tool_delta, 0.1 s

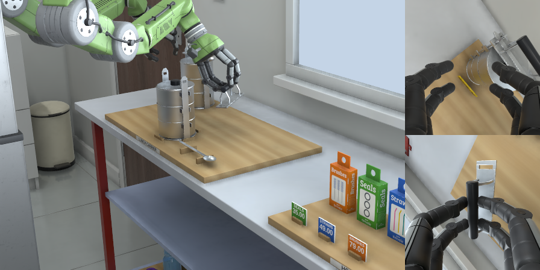R 53 481 1798, 52 83 -21, -76 56 33, 10, tips 19 -12 145, 18 14 146, -18 13 145, -18 -12 145. L -142 470 2201, 38 82 42, 92 -32 -21, 53, tips 19 34 147, 18 -34 147, -18 -34 147, -18 35 147. Base. Camera 678, -1 33 94, 100 4 0

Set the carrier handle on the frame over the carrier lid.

R494508457500490484490t500520489i500471484m500471484r500529483 L500500499500500500499t500500500i500500500m500500500r500500500 B500500500
